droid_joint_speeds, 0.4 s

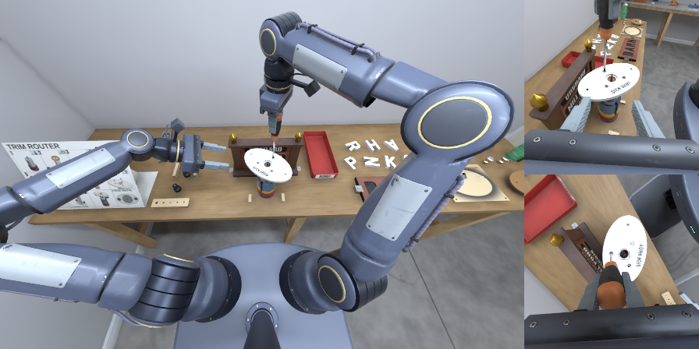R joints -14 29 26 73 -28 94 -20, 460 -67 367, 0 -1 -100, -86 50 -1, 29. L joints 72 42 88 116 -5 43 109, 406 102 290, 16 -87 -47, -98 -18 -1, 60. Torso joints 586. Base. Head -3 56. Camera 43 -3 728, 55 -3 -83, -6 -100 0

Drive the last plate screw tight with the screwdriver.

[-0.01, -0.01, -0.02, 0.02, 0.00, -0.01, 0.11, 1.00, 0.00, 0.00, 0.00, 0.00, 0.00, 0.00, 0.00, 0.45, 0.000, 0.000, 0.000, 0.000, 0.00, 0.00]
